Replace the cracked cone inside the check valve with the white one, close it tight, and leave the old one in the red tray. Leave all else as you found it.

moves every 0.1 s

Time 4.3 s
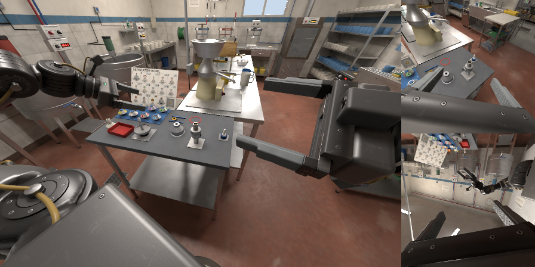C540 R524523298417507555450535421110e636547257 L448555370574550546546513412110e360544292

hold
B501500504
B504500513
L500500500 B509500526
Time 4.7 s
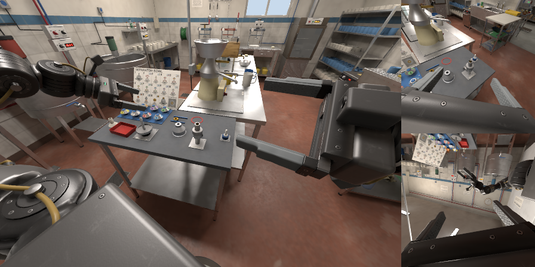C540 R524522298417507555450535421110e636547258 L448554370574550546546513412110e360544293

L499501501 B514500539
B517501551
L499500501 B520501560
B523501566
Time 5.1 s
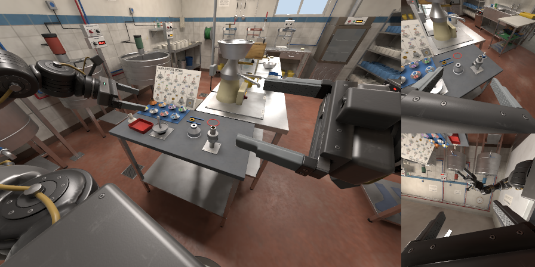C540 R524523298417507555450535421110e636547253 L448555370574550546546512412110e361544294

B525502572
R500500500 L500500500 B526502577
R499500501 L499501501 B526502577
B526502574
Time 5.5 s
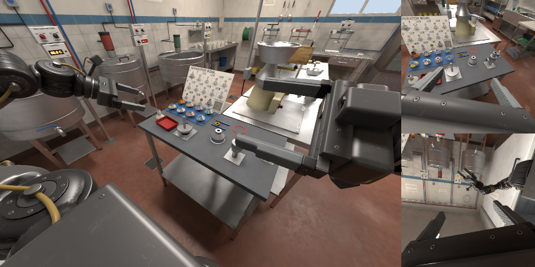C540 R524523298417507555450535420110e636547252 L447555370574550546546512412110e361544295

B525502572
B522502565
B519501557
B516501547
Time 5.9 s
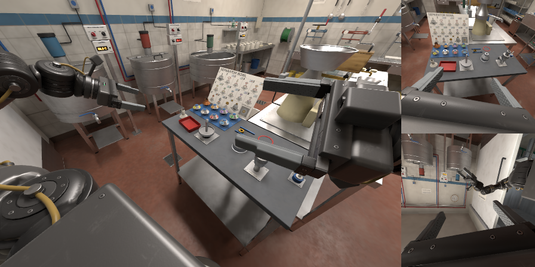C540 R524523298417507555450535420110e636547254 L447555370574550546546512412110e361544293

L501499499 B513501536
B509501525
R501500499 B504501511
L502500499
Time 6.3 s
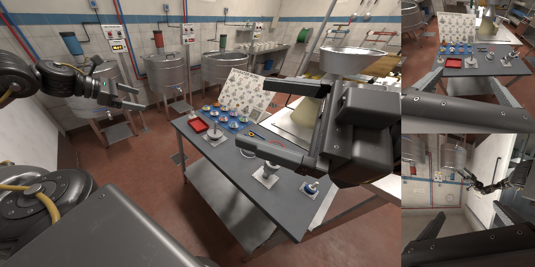C540 R524523298417507555450535420110e636547257 L448555370574550546546512412110e360544292

R501499497
hold
hold
hold
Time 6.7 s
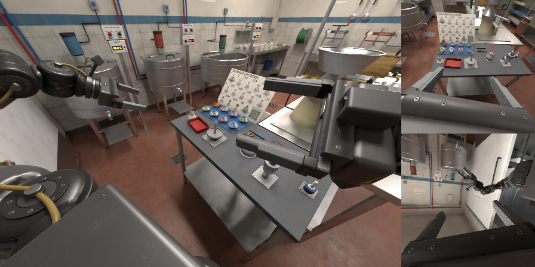C540 R524523298417507555450535421110e636547257 L448555370574550546546513412110e360544292

R504507505497501498500 B500500500
R510514508494503496497
R516521512490505493500
R519527516487506491495
